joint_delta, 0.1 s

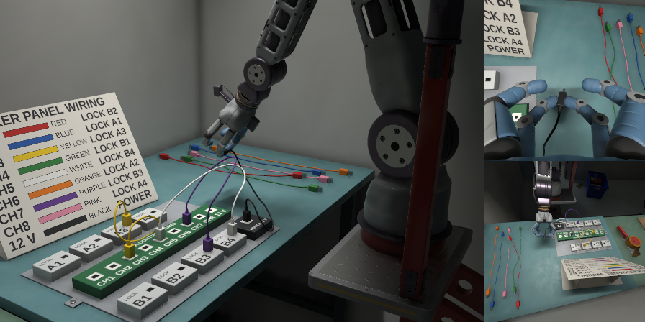R joints 14 17 135 -14 -7 90, 794 -119 136, 56 -11 -82, -3 -99 12, 46, tips 18 -30 130, 18 32 130, -18 6 142, -18 -18 146. Torso joints 391. Base. Camera 50 986 533, 50 -81 -31, -85 -53 1

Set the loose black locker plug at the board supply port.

R453491431558703468500t500501500i500500500m500489494r500512496 B500500500
